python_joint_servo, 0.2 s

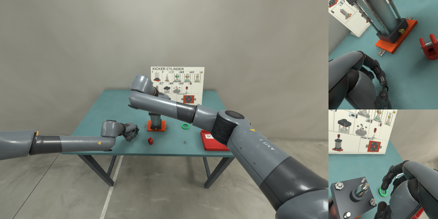R joints 73 14 -66 74 39 -112 118, 633 19 190, 0 0 -100, 59 -81 0, 12, tips 17 26 107, 26 66 109, 6 44 75, -13 40 67. L joints 64 70 -102 108 24 -28 76, 566 193 16, 0 0 -100, -93 37 0, 2, tips 17 -30 108, 24 -53 109, 6 -45 64, -14 -43 57. Torso joints 672. Base. Head 0 42. Camera 134 0 633, 74 0 -67, 0 -100 0
right.servo_j([1.276, 0.251, -1.145, 1.295, 0.688, -1.946, 2.052])
right.gripper.move(0.012)
right.move_thumb(0.017, 0.026, 0.107)
right.move_index(0.026, 0.066, 0.109)
right.move_middle(0.006, 0.044, 0.075)
right.move_ring(-0.013, 0.040, 0.067)
left.servo_j([1.113, 1.221, -1.778, 1.880, 0.410, -0.480, 1.322])
left.gripper.move(0.002)
left.move_thumb(0.017, -0.030, 0.108)
left.move_index(0.024, -0.053, 0.109)
left.move_middle(0.006, -0.045, 0.064)
left.move_ring(-0.014, -0.043, 0.057)
torso.move(0.672)
base.move(0.000, 0.000, 0.000)
head.move(0.001, 0.733)

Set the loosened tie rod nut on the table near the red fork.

right.servo_j([1.274, 0.253, -1.146, 1.300, 0.686, -1.944, 2.052])
right.move_middle(0.006, 0.044, 0.074)
right.move_ring(-0.013, 0.040, 0.066)
left.servo_j([1.112, 1.221, -1.776, 1.880, 0.410, -0.481, 1.325])
left.gripper.move(0.000)
left.move_thumb(0.018, -0.035, 0.106)
left.move_index(0.025, -0.049, 0.106)
left.move_middle(0.006, -0.044, 0.065)
left.move_ring(-0.014, -0.042, 0.058)
head.move(0.002, 0.733)
